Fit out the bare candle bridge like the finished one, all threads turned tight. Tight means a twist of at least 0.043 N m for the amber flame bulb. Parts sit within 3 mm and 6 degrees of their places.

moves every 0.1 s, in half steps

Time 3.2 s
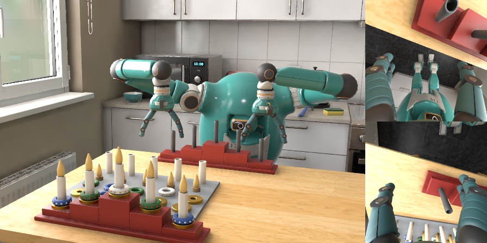C511 R481593657499600500600501500126t500425646i512574647m488574647e436540716 L574594641500600501400500500126t500575645i512426647m488426647e646547653

hold
R500492500e500492503 L500492500
R500478500497500500500e504468508 L499476502e498490503
R502460501e512432517 L499458502497500500500e495478506
R500446503e517414520 L500446503e496466512
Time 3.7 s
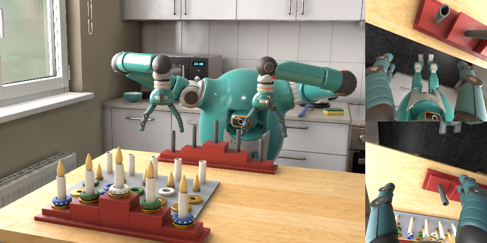C511 R481586657499600498600501500126t500425646i512574647m488574647e437533718 L574587641500600499400500500126t500575645i512426647m488426647e646544654

R500442503498500499500e523408522 L502444501497500500500e495458516
R500452500e526406522 L500450500e496454519
R500458500e528408519 L499460502e494458521
R500462500500500500500e532408517 L500460500e495458524
R500466500e536412512 L501466498e495460526
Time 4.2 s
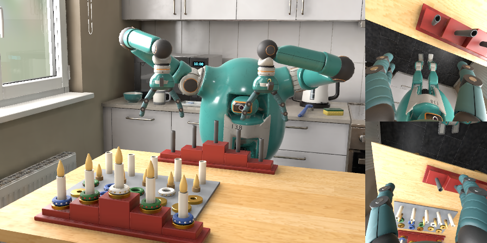C511 R481574657500600498600500500126t500425646i512574647m488574647e445507724 L574574642500600498400500500126t500575645i512426647m488426647e644531659

R501482498503500500500e538422503 L501484498503500500500e494470528
R501500496504500501500e529452492 L500504497506500499500e493488520
R500510497e512484491 L500512497e495504506
hold
L500496500
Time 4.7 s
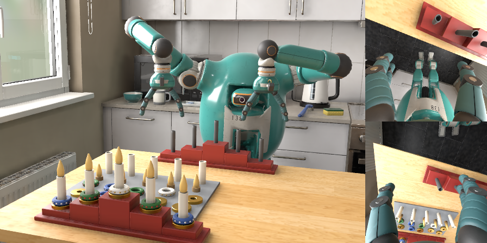C511 R481573657499600500600501500126t500425646i512574647m488574647e451496723 L574574641500600502400500500126t500575645i512426647m488426647e643529663

hold
Rt500502500i500498500m500498500
R497484500501502498500t500511500i500489500m500489500 L502484501
R493468502500504497500t500512500i500488500m500488500 L503468502497500500500e502470507
R476452509498512499500t500511499i500489499m500489499 L516448509497498500500e515448514
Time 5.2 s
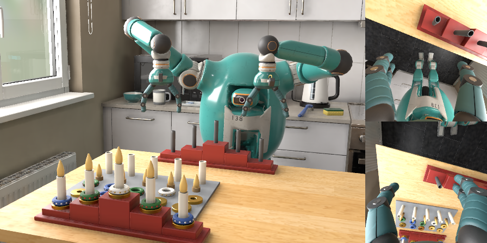C511 R480568658500600500600500498110t500436646i512563647m488563647e450497724 L575569642500600500400500500126t500575645i512426647m488426647e644526664

R452442517500522500500t500508499i500490499m500490499 L530436520497494500500e528446519
R428446526500534500500t500506500i500489500m500489500 L551438536500492500500e550444530
R408454533500542500500t500506500i500488500m500488500 L571444546500490500500e572448541
R397466537500548500500t500506500i500487500m500487500 L585462554500486500500e584468545
R394478538502550501500t500507500i500488500m500488500 L588478556500486500500
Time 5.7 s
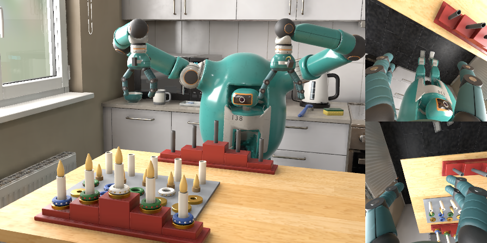C511 R457555666501600499592499462083t500446646i512546646m488546646e437512735 L593555653500600499401500490126t500575645i512426647m488426647e660513673

R405488533502546501500t500508500i500489500m500489500 L574486548503488500500
R421494528502538501500t500508500i500495500m500495500e478574506 L556494535503490500500
R431496525502534501500t500509500i500496500m500496500e493522522 L547498528501492498500
R431496525500534503500t500509500e499496532 L539498524500494500500
R430496527500534503500t500498500e500490533 L530498520500496500500
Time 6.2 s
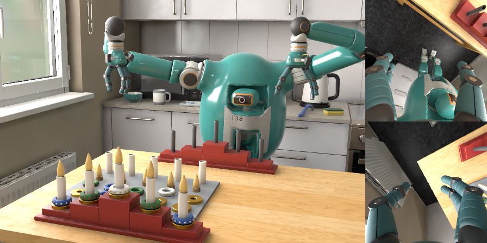C511 R436554673501600499573499432063t500458646i512538647m488538647e430529739 L607553662499600499402499482126t500575645i512426647m488426647e675512683

R434498525502530501500t500509499i500490499m500490499e500494527 L522500514
R447500518502524501500t500504500i500499500m500499500e500498517 L511500506
R464500511500516503500t500514498i500492499m500492499e500498513 L502498501
R484500505500508503500t500501500i500504500m500504500
hold
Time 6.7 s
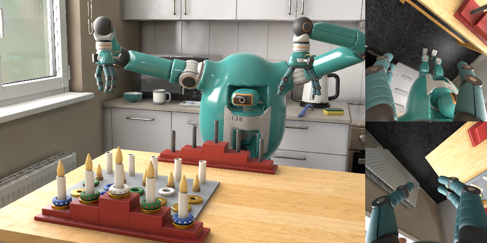C511 R425554677500600500561500420051t500465645i512533646m488533646e430528744 L609554664500600499402500481126t500575645i512426647m488426647e678512685

hold
R500500500500500500500 L500500500500498500500
hold
hold
hold
B500497504
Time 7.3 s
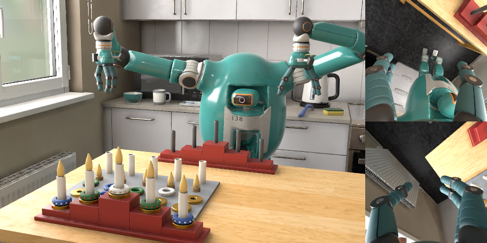C511 R425554677500600500561500420057t500462645i512537646m488537646e430528744 L609554664500600499402500481126t500575645i512426647m488426647e678512685

B501493509
R498502499 B501489515
B502484521
B502480526
B502477531
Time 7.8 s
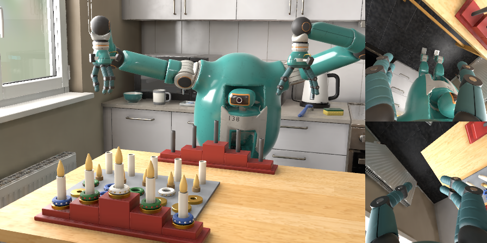C511 R424554667500600500566500425057t500462645i512537646m488537646e424528734 L608554666500600499403500474126t500575645i512426647m488426647e675512691

B503474535
B504471539
B504468543
B504466545
B505465547
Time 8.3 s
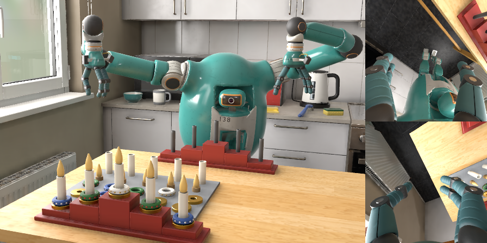C511 R422554643500600500577500436057t500462645i512537646m488537646e412528709 L604554670500600499409500460126t500575645i512426647m488426647e666512706

B505464549
B505463550
B505463550
B505463549
B505464548
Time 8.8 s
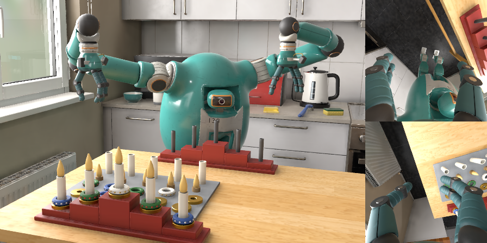C511 R425554613500600500587500451057t500462645i512537646m488537646e402528676 L598554674500600499418500443126t500575645i512426647m488426647e653512721

B504466546
B504468543
B504470540
B503473537
B503476532
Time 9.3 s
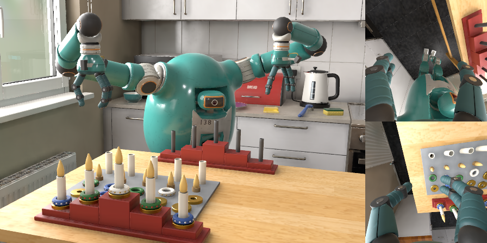C511 R431554590500600500594500465057t500462645i512537646m488537646e399528647 L593553676500600499427500431126t500575645i512426647m488426647e639512732

B502480527
B502484522
B501487518
B501491512
B500496506
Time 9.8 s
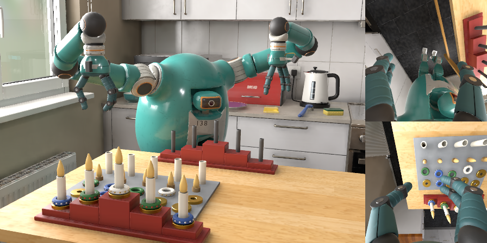C511 R437554577500600500597500474057t500462645i512537646m488537646e400528633 L590554677500600499434500425126t500575645i512426647m488426647e632512737

hold
hold
hold
hold
hold
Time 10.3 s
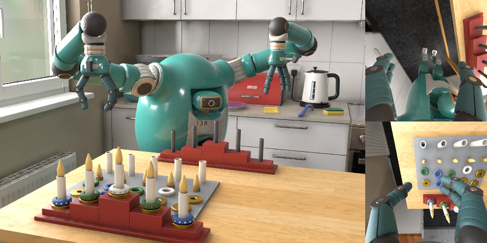C511 R437554577500600500597500474057t500462645i512537646m488537646e400528633 L590554678500600499434500425126t500575645i512426647m488426647e632512737

R501500498
R505504494498500503500
R512510484492502507500
R518514473488502509500
R523520462483502512500
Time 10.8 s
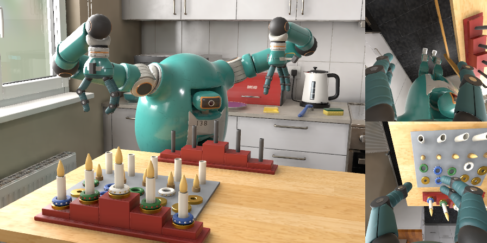C511 R439556573496600495596503473057t500462645i512537646m488537646e401527632 L590554678500600499434500425126t500575645i512426647m488426647e632512737

R529524454476502515500
R534528448472500517500
R535528444470498517500
R537528440467494518500
R540528440464490518500
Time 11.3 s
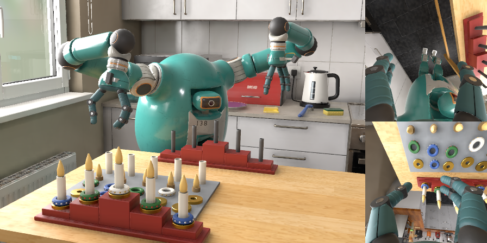C511 R448563558480593469596511472057t500462645i512537646m488537646e407520628 L590554678500600499434500425126t500575645i512426647m488426647e632512737

R540528443462484517500e527474490
R538528449462478517500e522478491
R537526458466476515500e518484493
R536530465470472513500e529456502 Le501502498
R534528475476470509500e530448510
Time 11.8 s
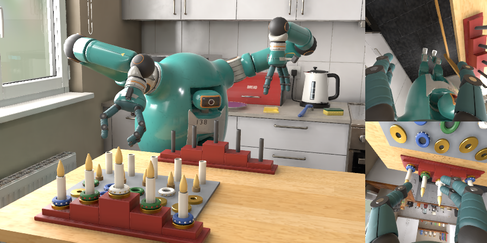C511 R457569545476577440597518484057t500462645i512537646m488537646e414513626 L590554678500600499434500425126t500575645i512426647m488426647e631512737

R529526482477464510500e529444514
R520530493481464508500e524450518
R514528505491470506500e516464515
R506536512498474506500e517472510
R503528512500478503500e513474512
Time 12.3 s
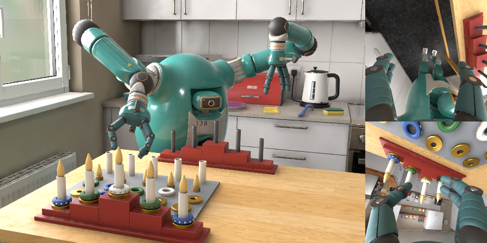C511 R464577543492565425596525512057t500462645i512537646m488537646e421501629 L590553678500600499434500425126t500575645i512426647m488426647e632512737

R501526516502482501500e510480510
R498520516503486502500e508484509
R498514513503490502500e508488506
R498510509e505494504
hold
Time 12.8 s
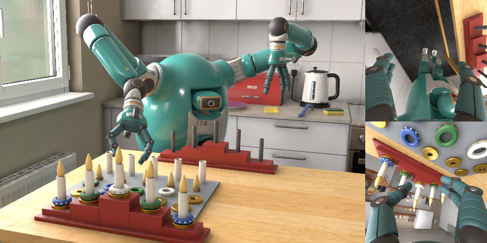C511 R464582546500567425593527524057t500462645i512537646m488537646e423497631 L590554678500600499434500425126t500575645i512426647m488426647e632512737

hold
hold
hold
R501498496498496499500
R504490488496492499500
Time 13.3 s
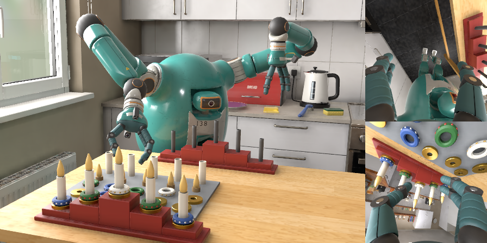C511 R465582546501566425593526525057t500462645i512537646m488537646e423497632 L590554678500600499434500425126t500575645i512426647m488426647e632512737

R508480479494488498500
R513472470490482497500
R516466462485476496500
R518460459481472498500e469524502
R521452456477466500500e464530501
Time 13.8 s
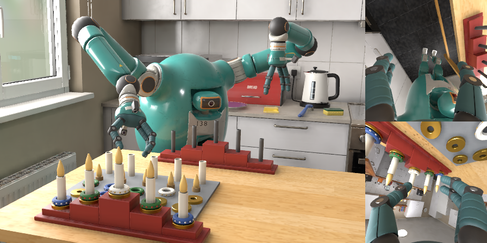C511 R469574537517557420588528539057t500462645i512537646m488537646e418500632 L590554678500600499434500425126t500575645i512426647m488426647e632512737

R522448457475460504500e466532499
R523448460472458507500e467536498
R523452462470454510500e469542494
R526460469468452513500e472548491
R528468476466448519500
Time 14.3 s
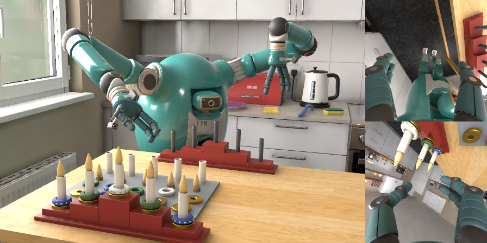C511 R476560527547539421563548561057t500462645i512537646m488537646e410510631 L590554678500600500434500425126t500575645i512426647m488426647e632512737

R529480484465446524500
R532498491466446529500
R538512499465442534500
R538528506464442538500e508554466
R539542512466440542500e518550463
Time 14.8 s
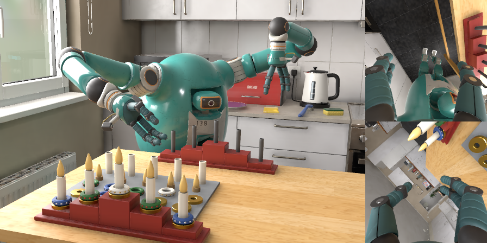C511 R486561526574535443509580560057t500462645i512537646m488537646e408526624 L590554678500600499434500425126t500575645i512426647m488426647e632512737

R541554516468438546500e528544459
R537564518471440548500e537540458 Le500500500
R533570520474440551500e544534458
R524568521476440552500e550528457
R517562518480442553500e557516460
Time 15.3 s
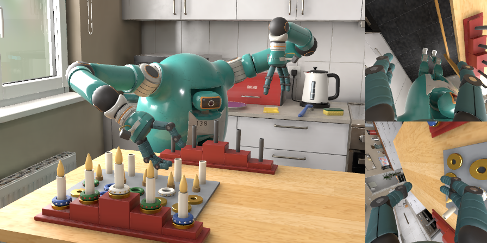C511 R495577531578557473449582527057t500462645i512537646m488537646e419536613 L590554678500600499434500425126t500575645i512426647m488426647e632512737

R506554515482444554500e560508463
R499542512485446554500e562500467
R491536508490452553500e563498470
R485516504490458550500e558492473
R480502500492462547500e557484480
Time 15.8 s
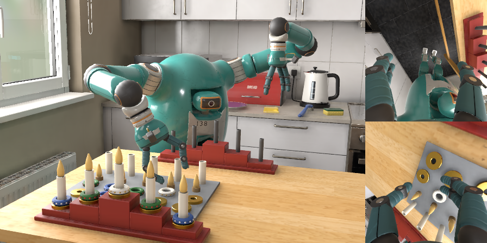C511 R494590535544590497412542477057t500462645i512537646m488537646e435537604 L590554678500600500434500425126t500575645i512426647m488426647e632512737

R477492500495468544500
R478484499497472540500
R480480497498478536500
R482476497497482530500
R484476498499486524500
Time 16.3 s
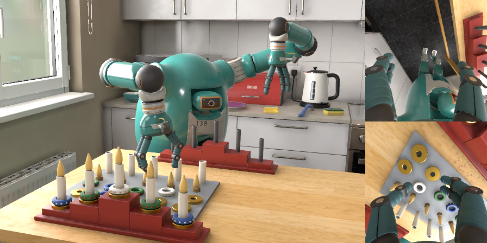C511 R487586534509600500412508454057t500462645i512537646m488537646e448532601 L590554678500600500434500425126t500575645i512426647m488426647e632512737

R487480500500492517500
R493488500499496512500
R496494499501498506500
hold
hold
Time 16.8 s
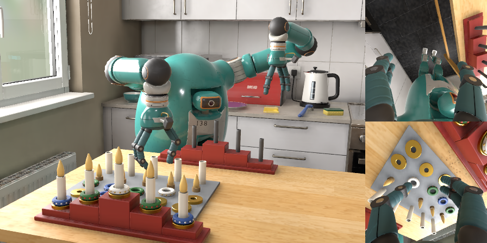C511 R485583534500600501413500450057t500462645i512537646m488537646e452530600 L590554678500600499434500425126t500575645i512426647m488426647e632512737

hold
R503516502499492502500
R503536502497486500500
R502560501497488500500
R502574501499492502500
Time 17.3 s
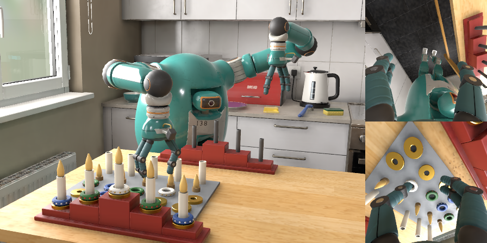C511 R485592534499600499418499443057t500462645i512537646m488537646e450533600 L590554678500600499434500425126t500575645i512426647m488426647e632512737

R502566501
R500546500
R500524500
hold
hold
hold
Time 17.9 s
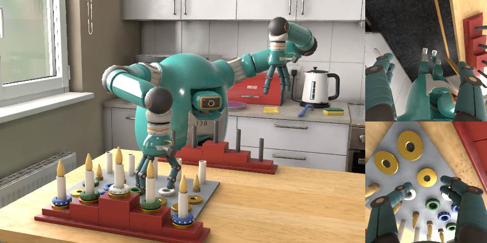C511 R485601535499600499418498442057t500462645i512537646m488537646e449537600 L590553678500600499434500425126t500575645i512426647m488426647e632512737

R498504499
R498510496
R498520496
R498530499
R500534500
